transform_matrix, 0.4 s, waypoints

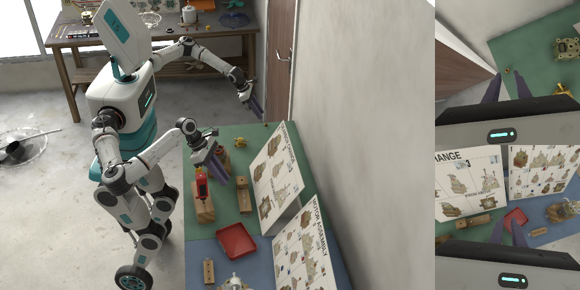R 526 -313 278, 51 -8 -85, -16 -99 0, 20. L 582 406 76, 50 -2 -87, -3 -100 0, 36. Base. Camera 777 -1526 1456, -17 76 -63, 98 18 -4
right matrix: 0.843 -0.155 0.515 0.526 -0.131 -0.988 -0.082 -0.313 0.521 0.002 -0.853 0.278; gripper: 0.020
left matrix: 0.867 -0.025 0.498 0.582 -0.020 -1.000 -0.015 0.406 0.498 0.003 -0.867 0.076; gripper: 0.036
base: 0.000 0.000 0.000

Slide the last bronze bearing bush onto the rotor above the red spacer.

right matrix: 0.843 -0.155 0.515 0.526 -0.132 -0.988 -0.082 -0.314 0.521 0.001 -0.853 0.278
left matrix: 0.864 -0.006 0.504 0.613 -0.006 -1.000 -0.003 0.405 0.504 -0.001 -0.864 0.021
